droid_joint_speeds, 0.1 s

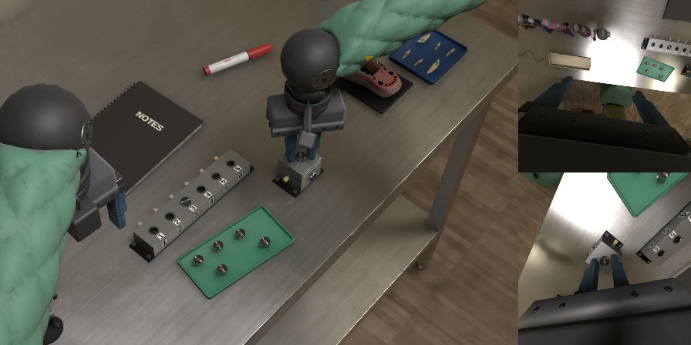R joints 119 36 -117 114 -72 73 104, 687 -91 65, -1 0 -100, 56 83 0, 22. L joints 127 61 -100 111 114 -104 51, 646 345 306, 0 0 -100, 0 -100 0, 110. Torso joints 482. Camera 152 577 1147, 41 -44 -80, -70 -72 4

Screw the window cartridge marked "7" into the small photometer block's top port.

[-0.13, 0.06, 0.18, 0.02, -0.11, 0.13, -2.02, 0.80, 0.01, 0.00, 0.00, -0.01, 0.01, -0.01, 0.00, 0.00, -0.007]
